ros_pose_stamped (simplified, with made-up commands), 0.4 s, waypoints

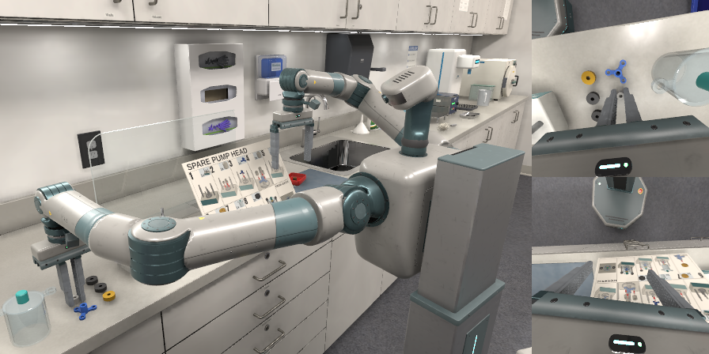R 435 79 235, 0 0 -100, 0 100 0, 128. L 434 771 16, 0 0 -100, -19 98 0, 16. Base. Camera -479 891 615, 75 -57 -34, -61 -79 0
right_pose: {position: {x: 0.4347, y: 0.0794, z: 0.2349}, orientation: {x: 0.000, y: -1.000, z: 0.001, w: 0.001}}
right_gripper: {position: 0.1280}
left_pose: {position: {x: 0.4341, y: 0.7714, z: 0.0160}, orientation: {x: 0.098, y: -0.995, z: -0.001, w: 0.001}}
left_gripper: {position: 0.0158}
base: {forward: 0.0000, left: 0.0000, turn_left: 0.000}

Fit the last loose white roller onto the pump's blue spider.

right_pose: {position: {x: 0.4346, y: 0.0795, z: 0.2350}, orientation: {x: 0.000, y: -1.000, z: 0.001, w: 0.001}}
left_pose: {position: {x: 0.4333, y: 0.7704, z: 0.0541}, orientation: {x: 0.098, y: -0.995, z: -0.001, w: 0.000}}
left_gripper: {position: 0.0089}
base: {forward: 0.0000, left: -0.0001, turn_left: 0.000}
